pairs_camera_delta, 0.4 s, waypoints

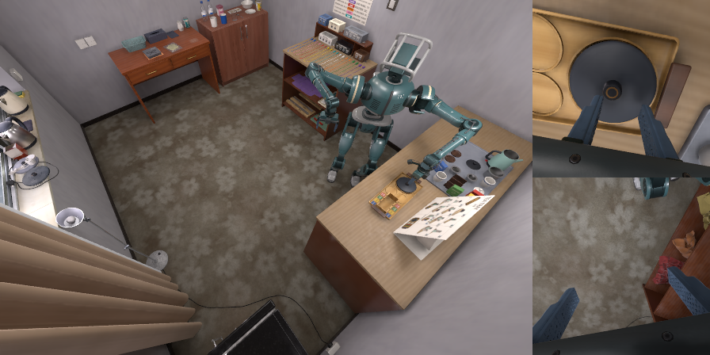R 415 -343 1514, 3 54 84, 95 23 -19, 110. L 957 21 1426, 4 57 82, 81 -50 30, 45. Base. Camera 1298, -3 -54 -84

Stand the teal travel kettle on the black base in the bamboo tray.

R: position x=+0 y=-1 z=-1 rotation rx=+0.0 ry=+0.0 rz=+0.0 | L: position x=+93 y=-38 z=-19 rotation rx=-1.8 ry=-0.6 rz=-3.1 grip=+54 | base forward=+0 left=+0 turn_left=+0.0
